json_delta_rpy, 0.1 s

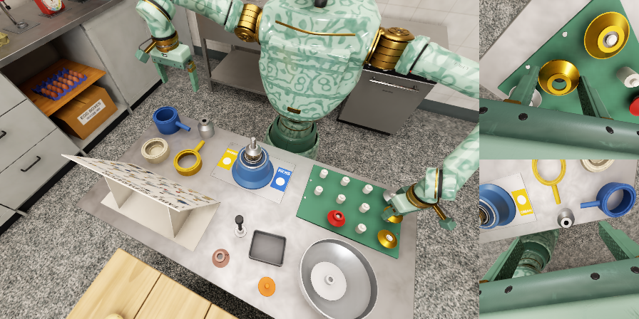R 440 -332 324, -1 1 -100, 0 -100 -1, 110. L 459 439 47, 0 0 -100, 59 -81 1, 56. Base. Camera 900 115 758, -50 -27 -82, -42 90 -4

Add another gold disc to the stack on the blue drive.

{"left": {"position": {"x": -0.4, "y": -16.4, "z": 13.5}, "grip": 0.42}}
